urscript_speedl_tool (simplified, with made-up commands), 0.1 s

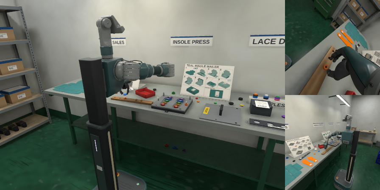R -183 533 1470, 0 100 1, -95 0 32, 33, tips 14 23 124, 23 71 126, 7 71 125, -10 41 66, -21 39 60. Base. Camera 603, -2 35 93, 100 4 0

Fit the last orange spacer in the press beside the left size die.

speedl(in_tool([-0.001, -0.003, 0.036, 0.05, 0.02, 0.00]), a=5)
rq_move(166)
set_thumb([0.000, 0.000, 0.000])
set_index([0.000, 0.000, 0.000])
set_middle([0.000, 0.000, 0.000])
set_ring([0.000, 0.000, 0.000])
set_little([0.000, 0.000, 0.000])
set_base([0.000, 0.000, 0.00])
